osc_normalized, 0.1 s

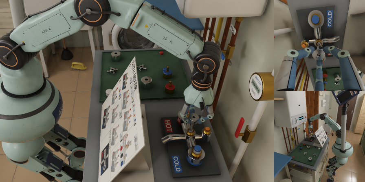R 581 -209 160, -1 0 -100, -82 57 1, 30, tips 0 -24 146, 18 10 147, -21 12 146. Base. Camera 349 -807 827, 4 75 -66, 100 -6 0

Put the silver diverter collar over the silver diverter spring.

[0.001, -0.002, -0.045, -0.003, -0.017, 0.028, 0.79, 0.000, 0.000, 0.000, 0.000, 0.000, 0.000, 0.000, 0.000, 0.000, 0.000, 0.000, 0.000]
